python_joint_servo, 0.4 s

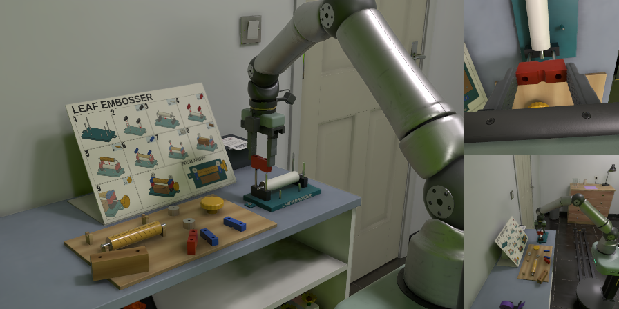R joints 11 44 -6 78 5 58 72, 635 -154 122, 0 0 -100, -100 1 0, 57. Torso joints 502. Base. Camera -312 778 576, 71 -63 -32, -66 -75 0
arm.servo_j([0.188, 0.761, -0.108, 1.366, 0.092, 1.021, 1.263])
arm.gripper.move(0.057)
torso.move(0.502)
base.move(0.000, 0.000, 0.000)

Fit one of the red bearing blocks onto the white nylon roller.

arm.servo_j([0.188, 0.774, -0.108, 1.375, 0.094, 0.999, 1.262])
arm.gripper.move(0.047)
